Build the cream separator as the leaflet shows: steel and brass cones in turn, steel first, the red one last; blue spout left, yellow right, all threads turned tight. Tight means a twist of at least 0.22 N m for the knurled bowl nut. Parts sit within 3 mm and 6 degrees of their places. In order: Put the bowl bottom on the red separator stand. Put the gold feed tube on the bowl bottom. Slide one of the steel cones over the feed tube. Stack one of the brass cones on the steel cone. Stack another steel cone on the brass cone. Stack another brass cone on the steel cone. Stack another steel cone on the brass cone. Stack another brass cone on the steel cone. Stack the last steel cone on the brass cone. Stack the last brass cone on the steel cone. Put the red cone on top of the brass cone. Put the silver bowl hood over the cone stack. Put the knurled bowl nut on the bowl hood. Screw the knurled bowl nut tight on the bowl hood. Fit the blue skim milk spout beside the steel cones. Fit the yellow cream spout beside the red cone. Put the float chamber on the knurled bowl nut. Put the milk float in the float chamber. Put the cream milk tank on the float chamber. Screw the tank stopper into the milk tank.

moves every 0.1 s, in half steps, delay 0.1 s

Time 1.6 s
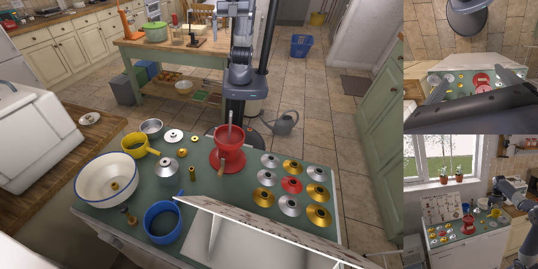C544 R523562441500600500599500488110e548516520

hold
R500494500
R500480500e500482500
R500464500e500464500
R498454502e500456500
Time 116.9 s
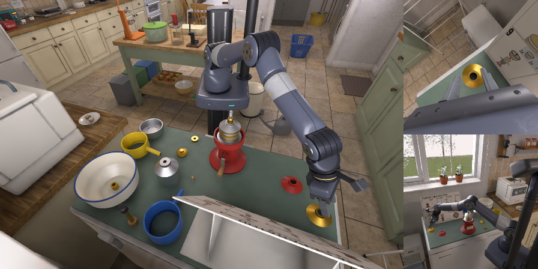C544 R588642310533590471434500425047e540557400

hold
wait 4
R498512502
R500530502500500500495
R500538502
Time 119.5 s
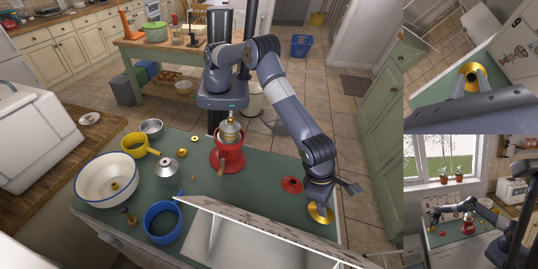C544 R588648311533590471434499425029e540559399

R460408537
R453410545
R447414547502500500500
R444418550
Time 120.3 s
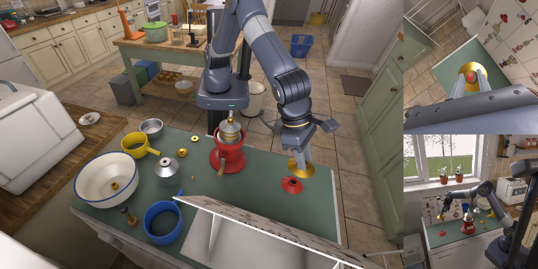C544 R565610330533590471434500425029e527524419

R439424557
R439430557
R433436560
R429444563
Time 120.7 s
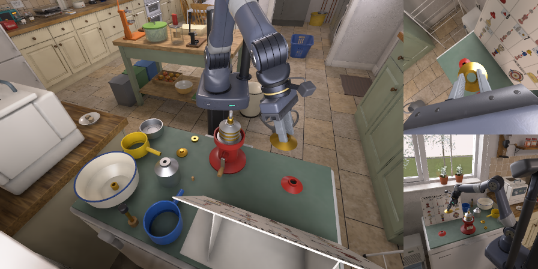C544 R552594342533590471434500425029e519512434

R426454567
R423466570
R419480573
R421492572
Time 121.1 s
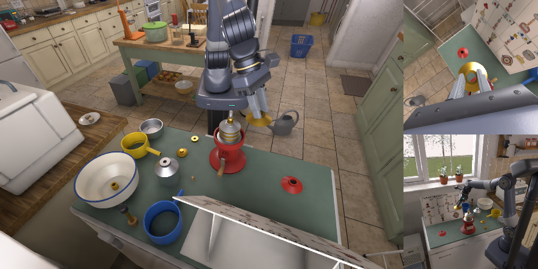C544 R535586356533590471434500425029e512505450

R426498565
R436504555
R458514538
R481520517
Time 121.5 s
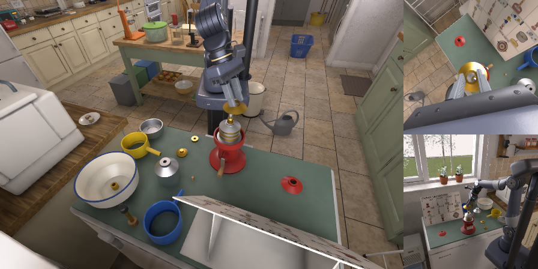C544 R520586369533590471434500425029e509501463

R493514505
hold
hold
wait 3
R500500500
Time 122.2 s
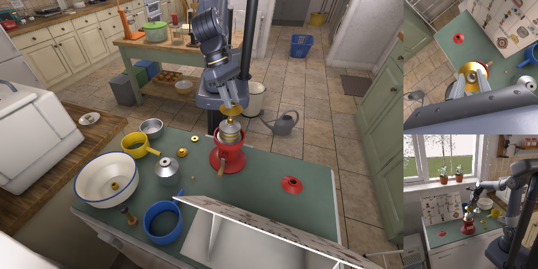C544 R519589370533590471434500425029e508501464

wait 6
R500510502
R500524502
R498540502
R498550502
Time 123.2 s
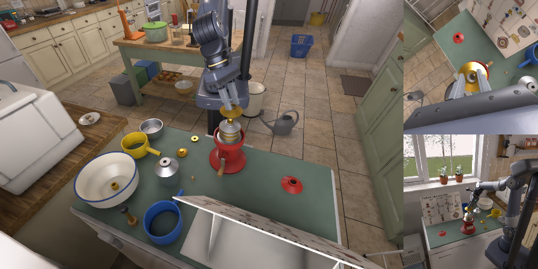C544 R519591370533590471434500425029e508502462

R498542502
R498530502
R500522502
R500520502
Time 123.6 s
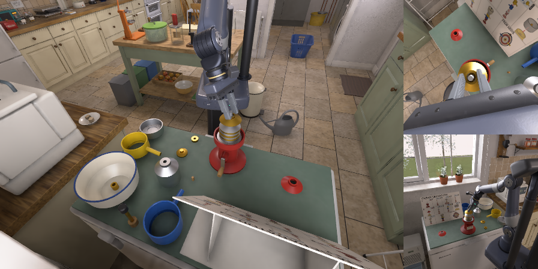C544 R519600370533590471434500425029e508503458

R498520502
R498518500
hold
hold
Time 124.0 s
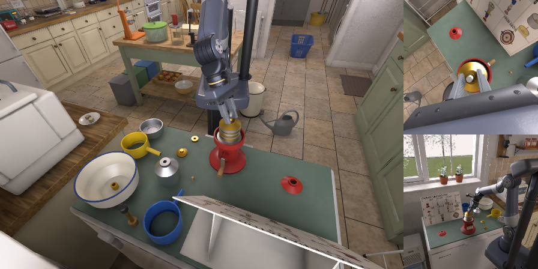C544 R519605370533590471434500425029e507503455

R500500502
hold
R498500502500500500518
hold
hold
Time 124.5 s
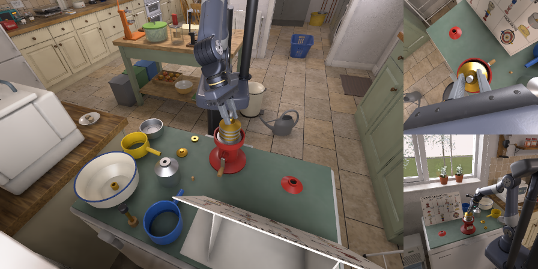C544 R519605370532590471434500425032e507503455

hold
hold
hold
R500480500
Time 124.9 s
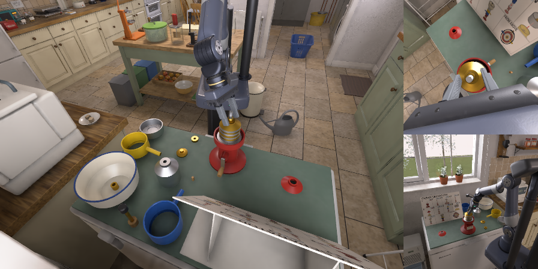C544 R519605370532590471434500425047e507503455

R500458500
R500444502
R502442500
R511458494
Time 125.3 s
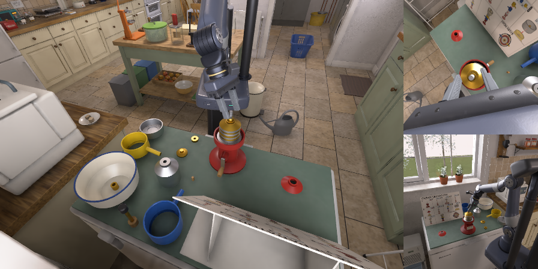C544 R519596370532590471434500425047e508502459

R524482486
R542514475
R555538466
R561554463
